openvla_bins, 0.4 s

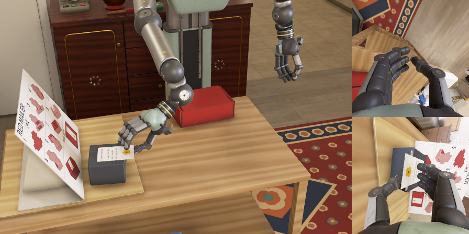R -146 92 1489, -70 70 -9, -49 -57 -66, 30, tips 0 -24 144, 23 23 147, 0 23 147, -23 23 147. L 430 -151 1752, 19 94 27, 60 10 -79, 4, tips 0 12 145, 23 -10 146, 0 -10 147, -23 -9 146. Base. Camera 934, -2 -86 -51

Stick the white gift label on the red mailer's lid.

128 128 128 128 128 128 44 128 132 128 128 123 127 128 123 127 128 123 127 128 128 128 128 128 128 9 128 128 128 128 128 128 128 128 128 128 128 128 128 128 128
